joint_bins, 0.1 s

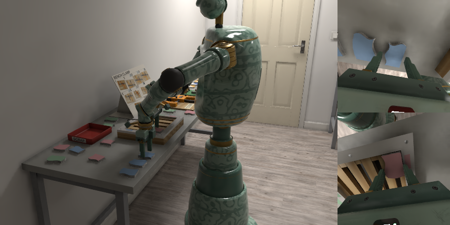R joints 37 -7 -59 83 76 -135 -46, 363 64 66, 1 -2 -100, 34 94 -2, 51. L joints 84 48 -123 103 88 -63 59, 388 273 29, 0 1 -100, -36 -93 -1, 61. Torso joints 439. Base. Camera 235 1647 708, 3 -94 -33, -100 -3 -1

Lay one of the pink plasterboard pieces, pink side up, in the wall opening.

128 128 128 127 127 129 127 94 127 127 128 127 127 129 128 141 128 128 128 128
